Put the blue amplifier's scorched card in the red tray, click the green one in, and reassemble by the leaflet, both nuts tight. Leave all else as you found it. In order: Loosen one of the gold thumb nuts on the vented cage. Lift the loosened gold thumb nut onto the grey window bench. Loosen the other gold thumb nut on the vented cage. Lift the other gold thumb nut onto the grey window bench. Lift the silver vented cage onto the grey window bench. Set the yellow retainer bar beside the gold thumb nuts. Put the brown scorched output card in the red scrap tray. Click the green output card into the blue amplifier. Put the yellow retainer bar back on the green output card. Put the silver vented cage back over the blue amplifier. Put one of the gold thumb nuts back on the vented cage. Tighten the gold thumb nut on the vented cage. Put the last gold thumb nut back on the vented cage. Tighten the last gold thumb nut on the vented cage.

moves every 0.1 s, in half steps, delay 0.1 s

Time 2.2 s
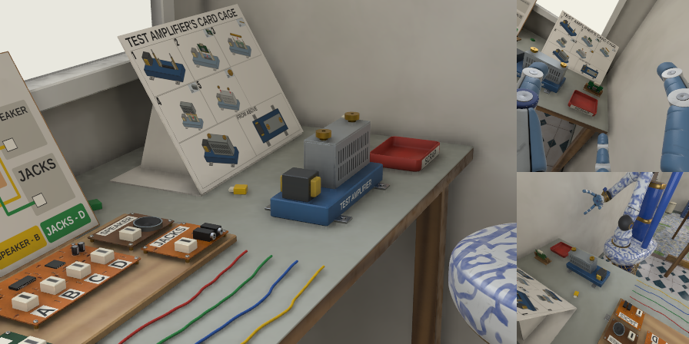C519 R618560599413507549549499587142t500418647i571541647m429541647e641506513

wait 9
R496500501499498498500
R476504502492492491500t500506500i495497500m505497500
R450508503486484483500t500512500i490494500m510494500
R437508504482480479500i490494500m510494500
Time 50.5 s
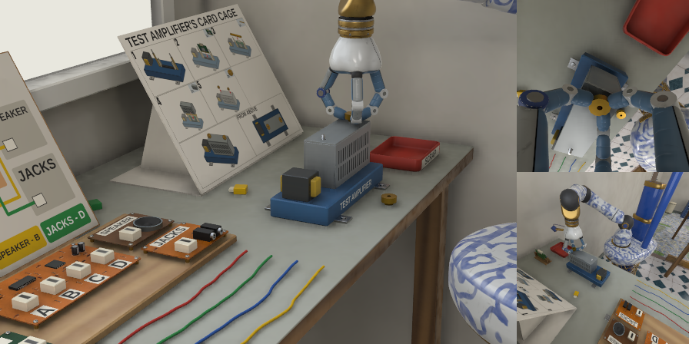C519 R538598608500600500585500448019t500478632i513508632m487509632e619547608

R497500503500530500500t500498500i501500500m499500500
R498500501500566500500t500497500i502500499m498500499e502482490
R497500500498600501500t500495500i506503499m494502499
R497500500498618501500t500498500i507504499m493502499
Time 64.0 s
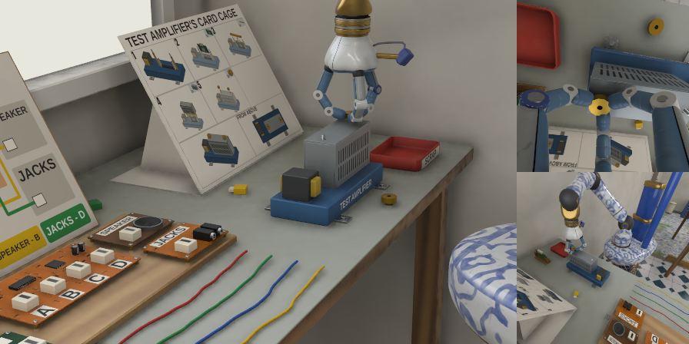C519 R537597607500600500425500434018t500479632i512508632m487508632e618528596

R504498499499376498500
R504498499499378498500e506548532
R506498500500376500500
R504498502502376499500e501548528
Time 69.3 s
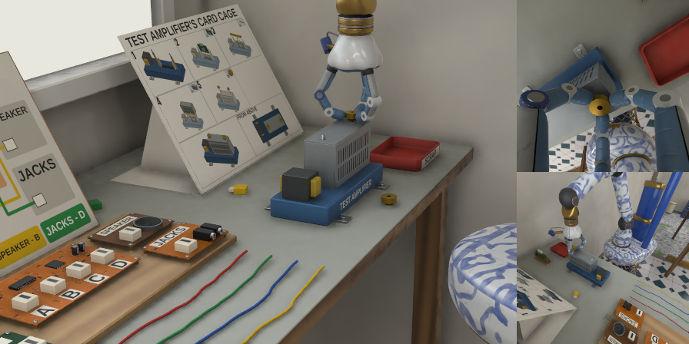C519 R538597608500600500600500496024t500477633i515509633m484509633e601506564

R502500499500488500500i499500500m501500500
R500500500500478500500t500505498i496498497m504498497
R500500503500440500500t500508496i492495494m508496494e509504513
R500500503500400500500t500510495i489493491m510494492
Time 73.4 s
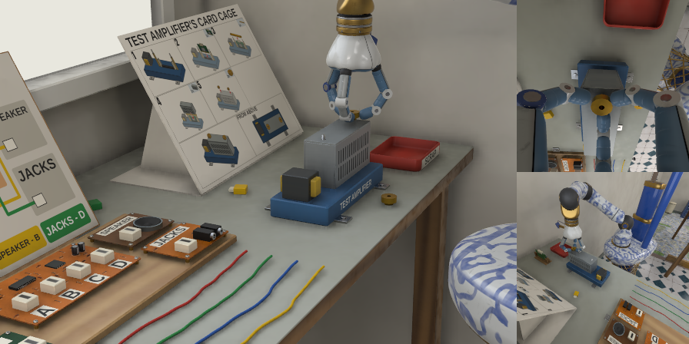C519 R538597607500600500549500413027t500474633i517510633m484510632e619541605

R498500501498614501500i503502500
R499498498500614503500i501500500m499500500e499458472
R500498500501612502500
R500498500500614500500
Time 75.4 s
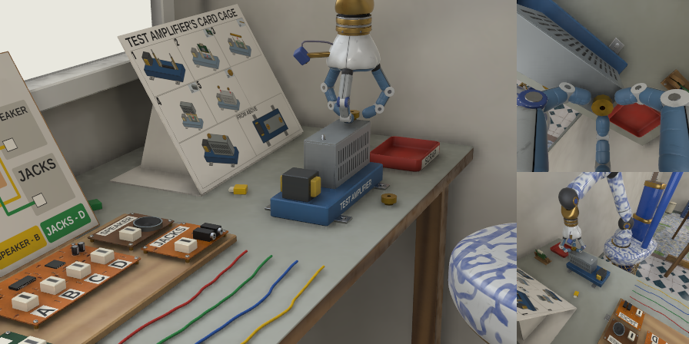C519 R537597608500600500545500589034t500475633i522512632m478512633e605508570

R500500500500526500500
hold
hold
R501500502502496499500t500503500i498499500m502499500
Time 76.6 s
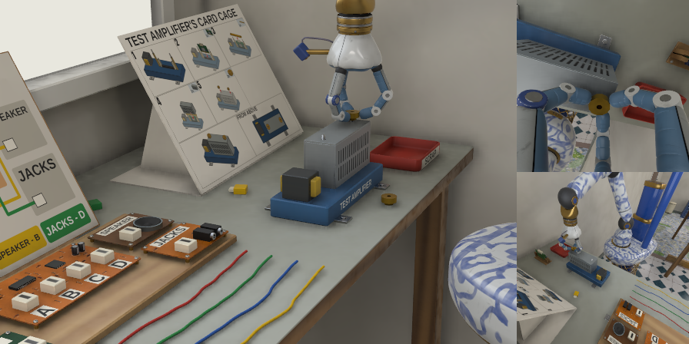C519 R538597609500600500565500576024t500476633i515509632m485509633e604507569

R497500500500408500500t500505498i497498498m504498497
R496500501500392500500t500508496i493496494m508496494
R496500498499388498500t500510495i491494492m511494493e519516534
R496498498499388498500
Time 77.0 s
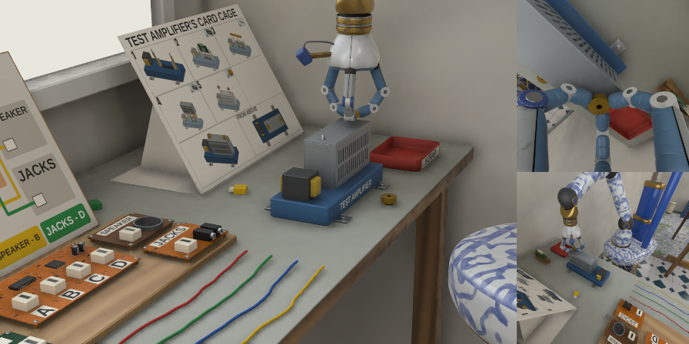C519 R537597609500600500513500599019t500477632i512509632m487508632e606509573

R496498498500386500500i492493493m509494494
R497498497500388500500t500507496e520522536
R497498497500386500500
R497498497500388500500i492492493e520530538
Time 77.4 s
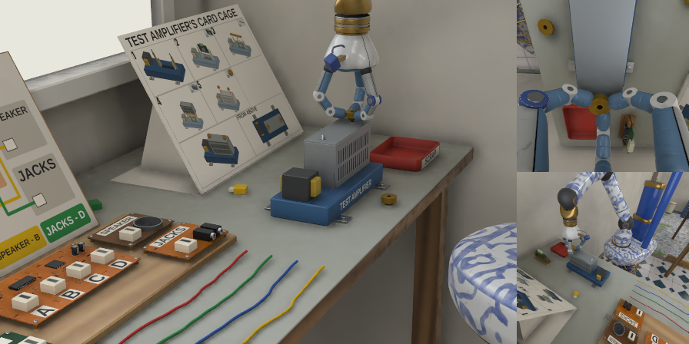C519 R537597609500600500444500583018t500478632i512509632m488508632e610513580

R498498494502386499500
R500498494500388497500e517534541
R500496494499388498500
R500496494499388498500
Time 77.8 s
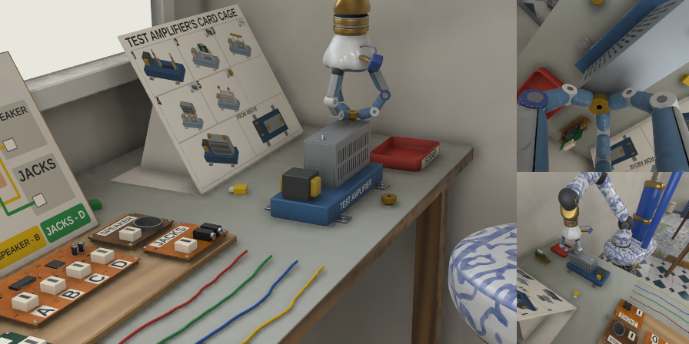C519 R536597608500600500400500506018t500478632i512508632m488508632e614520588

R500496494500388500500e514536535
R502496496500388500500
R505496496500388500500e512542535
R505494496502388499500
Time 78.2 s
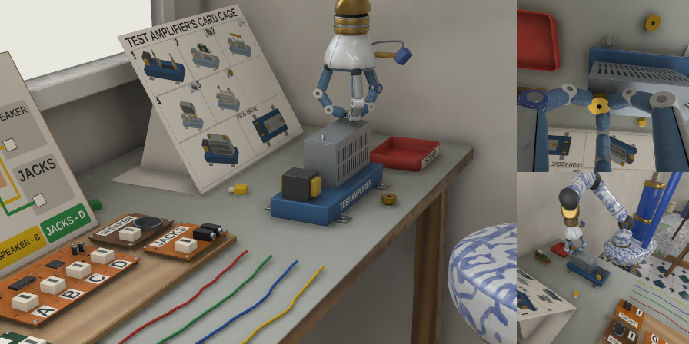C519 R536597607500600500428500431018t500478632i512508632m488507632e617527596

R504498499502388499500
R504498499500388497500e503544531
R504498499500388497500
R503498500500388500500
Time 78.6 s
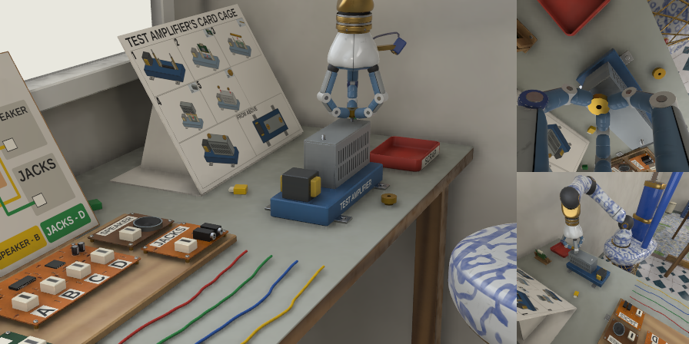C519 R537596607500600500500500400018t500478632i512507631m488507631e619536602

R503498500500394500500t500508496i493493494m507494495e500540524
R503498500502430499500
R500500500
hold
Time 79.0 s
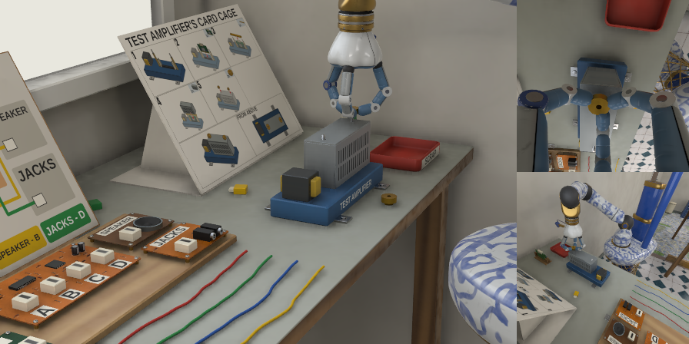C519 R538595607500600500564500423018t500477632i512507631m488507631e619543607

Rt500506497i496495496m504496497
R500498500500504500500
R500488500500526500500
R504476499498552501500
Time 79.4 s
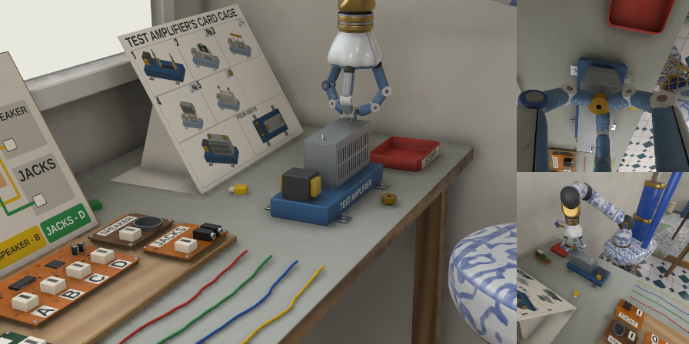C519 R538595607500600501565500424018t500477633i513507632m488507631e619543607

R516472494498576501500e516462476
R530474492500594500500t500508496i494494495m505495496e528456468
R541482489500602500500t500508495i493493494m506495495e540452460
R545490488498604501500t500509495m507494495e543452455
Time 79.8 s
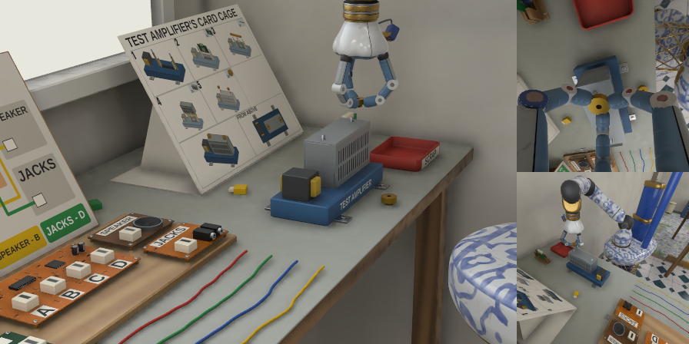C519 R540591606500600500529500404018t500477633i513507631m488507631e623536602

R548498488498606501500e545452451
R548504488498606501500e541452446
R543512489498604501500e533454443
R541520489497604500500e524456442
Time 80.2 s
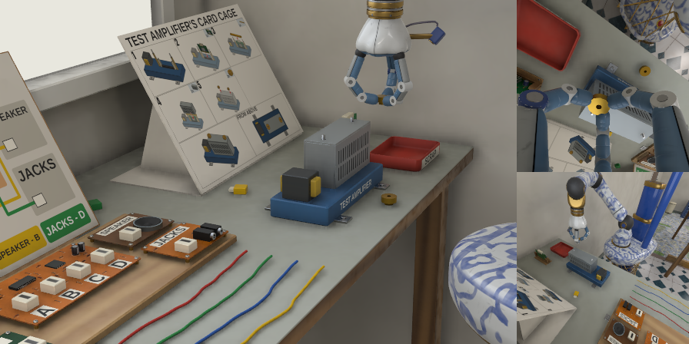C519 R551590604500600501447500415018t500477632i513507631m488507631e632526591

R535528491499606498500e513458444
R529536494500604500500
R522542495500604500500
R515544495498602501500
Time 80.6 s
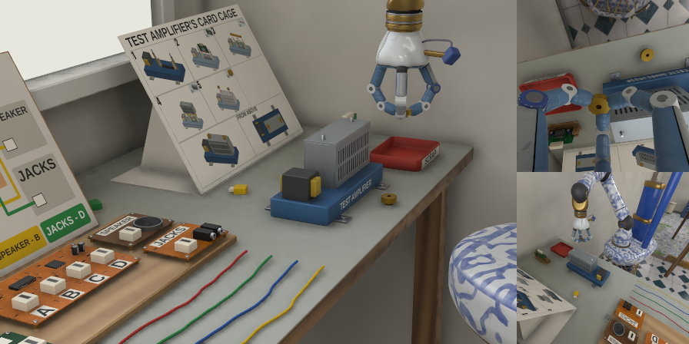C519 R557595602500600500406500467018t500477632i513507631m488507631e635516579

R509552498498592501500
R507560499501576502500
R504572499501546502500e475500511
R502576499
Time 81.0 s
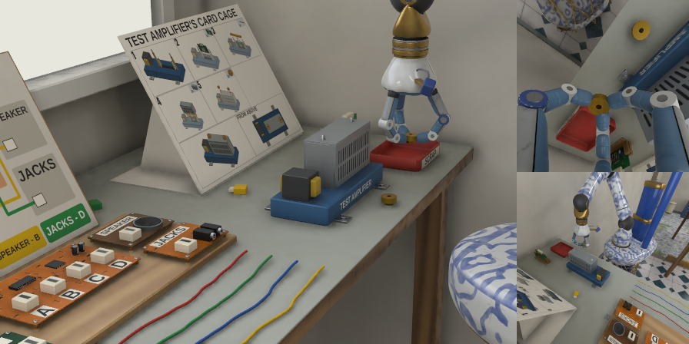C519 R560607601500600500409500541018t500477632i513507631m488507631e628510572

R501566502
R500550500m506494496
R500532497
R500522500500500500500
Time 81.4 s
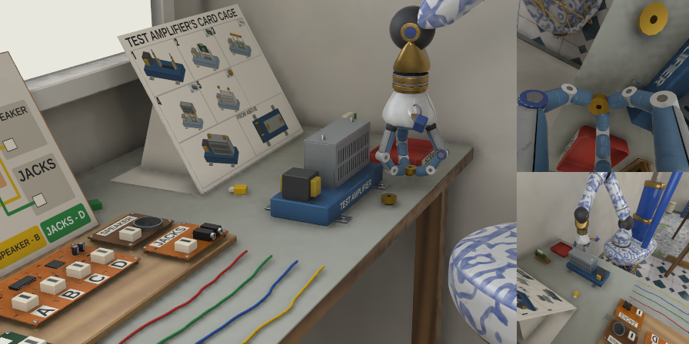C519 R561620601500600500412500547018t500477632i513507631m488507631e625513579

R500516500t500508495i494494496m504495497
R500510500t500507496i496496497m502496498
hold
hold
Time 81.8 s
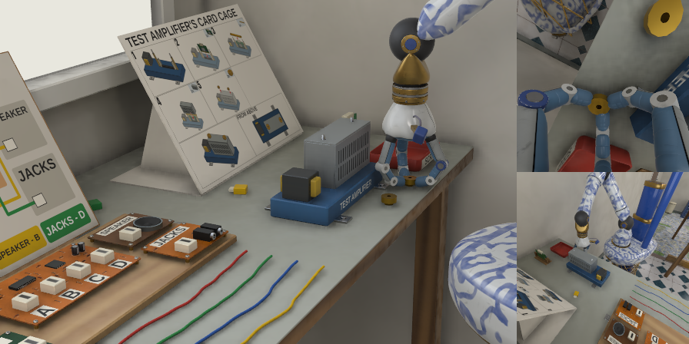C519 R561625601500600500412500547018t500478632i513507631m488507632e624514581

Rt500505497i497496498m502497498
R500498500t500502499i499499499m501499499
Rt500499500i501500500m500501500
R500496500t500499500m499501500
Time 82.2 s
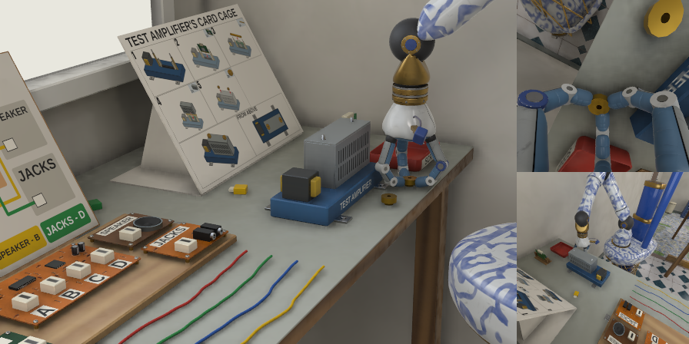C519 R561625601500600500412500547019t500477632i513508632m487507632e624514580

R500488500t500498500i502501500m498501500
R500478500t500498500i502501500m498501500
R500466500t500495500i507504500m494503500
R500456500t500491501i512507500m488507500e513490478
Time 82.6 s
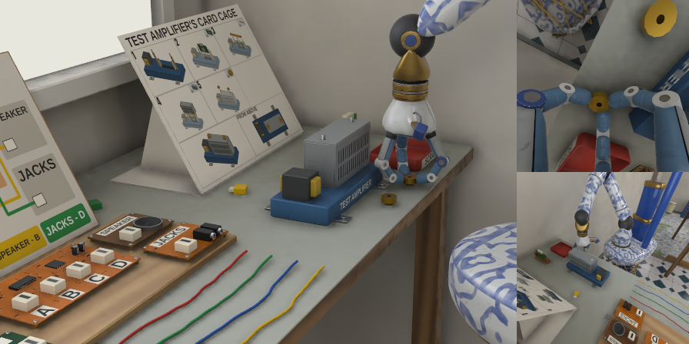C519 R561623601500600500412500547024t500475633i515509632m485509632e624513579

R500446500t500489506i516509506m484509506e518488474
R500438500t500485514i517510513m482510513e516486470
R500432500t500483512i517510513m482510513e512484468
R497432500t500481508i517509509m483510509e509486471
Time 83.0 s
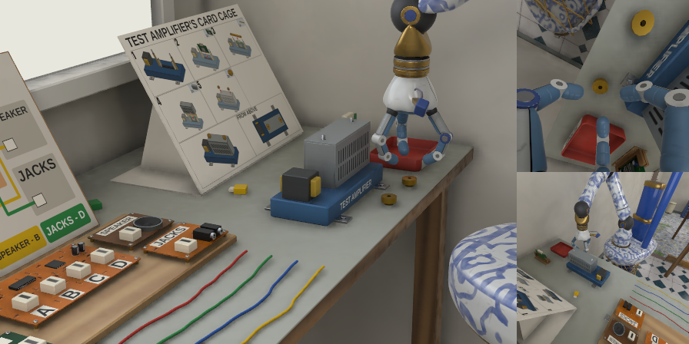C519 R561611601500600500412500547055t500463639i530518638m470517638e628510573

R493430501t500484502i515508504m485508504e508488475
R487432498t500491500m490506501e501492480
R478436495e491494487
R466442495e482494494
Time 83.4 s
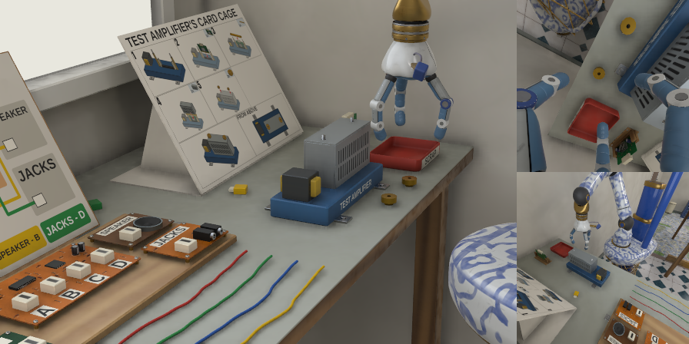C519 R559597601499600500412499547097t500443647i548528647m452528647e629508567

R452458494e468496506
R441474493e456500517
R433488489e451506523
R430496489e450510527
